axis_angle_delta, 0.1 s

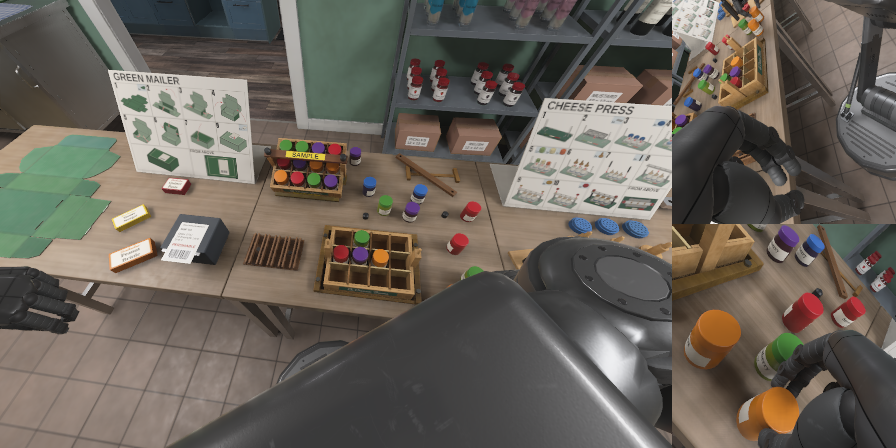R 45 -446 875, 3 0 -100, 96 -26 3, 34, tips 15 21 124, 24 70 125, 6 70 125, -10 40 64, -21 39 58. L 332 319 1048, 0 0 -100, 33 94 0, 10, tips 15 -34 125, 24 -60 125, 6 -59 125, -10 -40 66, -21 -39 59. Base. Head -27 56. Camera 51 -32 1459, 50 -25 -83, -45 -89 0

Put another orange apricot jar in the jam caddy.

right position: 0.0 0.0 1.5; rotation: 0.01 -0.12 0.99 0.5; gripper: 1.9; thumb: 0.1 1.5 -0.3; index: -0.1 -0.7 -0.1; middle: 0.0 -0.7 -0.2; ring: 0.0 0.0 -0.3; little: 0.1 0.0 -0.3
left position: 0.0 0.0 0.0; gripper: 1.0; thumb: 0.0 -0.1 0.0; middle: 0.0 0.0 0.0; little: 0.0 0.0 0.0
base: 0.0 0.0 0.0
